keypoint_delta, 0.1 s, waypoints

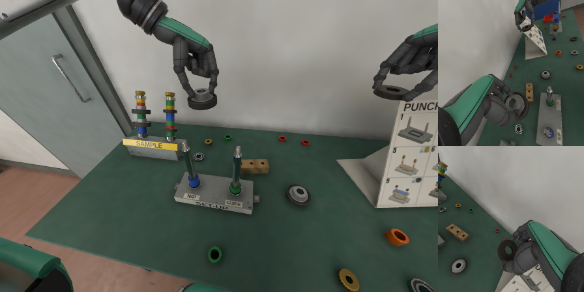R 355 128 305, -21 98 -3, -13 0 99, 33, tips 14 12 124, 14 75 126, 7 45 63, -10 43 56, -22 42 51. L -45 130 335, 9 98 -18, -89 0 -45, 19, tips 15 -23 124, 16 -69 125, 7 -45 63, -10 -43 56, -22 -42 51. Base. Head 13 33. Camera 444, -3 67 74, 100 4 0

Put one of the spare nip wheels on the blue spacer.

R463510491498499515502499486t501518498i503482496m500500500r500499500l501499500 L500500500516499507488499493t501483496i502517496m500500500r500500500l500500500 B500500500
